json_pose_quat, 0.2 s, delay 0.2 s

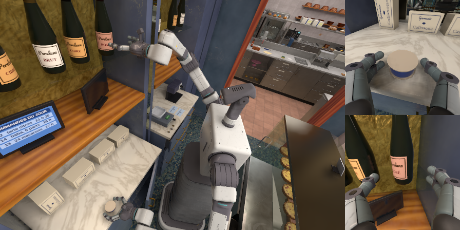R 604 -124 1738, 91 -40 -6, -41 -91 -1, 105, tips 0 -61 145, 12 60 147, -12 61 146. L 550 333 921, 95 -14 -27, -15 -99 0, 79, tips 0 48 146, 12 -47 147, -12 -48 147. Camera 292 635 2013, 0 -75 -66, -98 -13 15
{"right": {"position": [0.604, -0.124, 1.738], "rotation": [0.140, 0.710, -0.152, 0.673], "gripper": 0.105, "thumb": [0.000, -0.061, 0.145], "index": [0.012, 0.060, 0.147], "middle": [-0.012, 0.061, 0.146]}, "left": {"position": [0.550, 0.333, 0.921], "rotation": [0.042, 0.795, -0.059, 0.602], "gripper": 0.079, "thumb": [0.000, 0.048, 0.146], "index": [0.012, -0.047, 0.147], "middle": [-0.012, -0.048, 0.147]}}

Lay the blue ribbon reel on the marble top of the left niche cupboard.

{"right": {"thumb": [0.000, -0.062, 0.145], "index": [0.012, 0.060, 0.146]}, "left": {"gripper": 0.070, "thumb": [0.000, 0.045, 0.146], "index": [0.012, -0.043, 0.147], "middle": [-0.012, -0.043, 0.147]}}
